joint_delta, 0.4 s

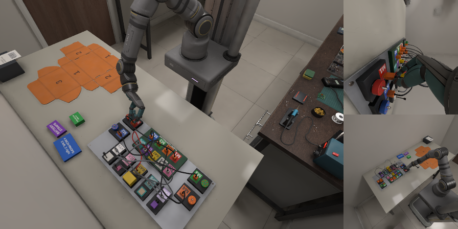R joints 20 43 9 110 -92 -50 -18, 528 62 61, 66 18 -73, -12 98 13, 3, tips 13 28 105, 13 51 105, 5 37 62. Torso joints 580. Base. Camera 748 437 696, -45 -36 -82, -67 74 5

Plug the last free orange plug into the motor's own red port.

R504514499494501495493497t499509500i501492500m500500500 B500500500
